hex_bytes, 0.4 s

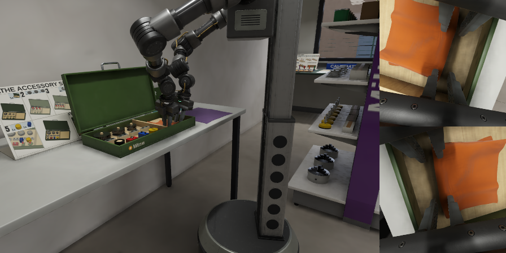R -68 354 1230, -24 97 -1, -79 -19 58, 20. L -121 353 1156, -6 97 24, 79 19 -58, 20. Base. Camera 391, -1 30 95, 100 2 0

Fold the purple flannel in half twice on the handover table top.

81A7CC762886806813D0C81883676A7868057E7CB5800800800
